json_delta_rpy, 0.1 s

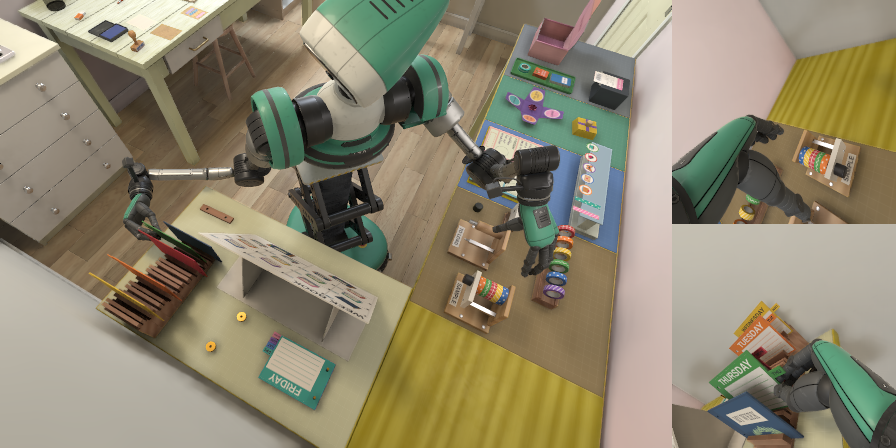R 85 -589 884, 84 54 -9, 54 -84 5, 0, tips 16 43 124, 22 54 126, 5 53 125, -12 51 122, -28 51 109. L 540 203 1055, 0 0 -100, -100 0 0, 96, tips 15 12 123, 21 -106 124, 4 -106 125, -13 -107 122, -28 -104 102. Base. Camera 673 -336 1739, -44 23 -87, 39 92 5

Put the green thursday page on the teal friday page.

{"right": {"position": {"x": -7.7, "y": -6.3, "z": 11.5}, "rotation": {"roll": -0.6, "pitch": -0.2, "yaw": -0.5}, "index": {"index_x": 0.1, "index_y": -1.5, "index_z": -0.9}}}
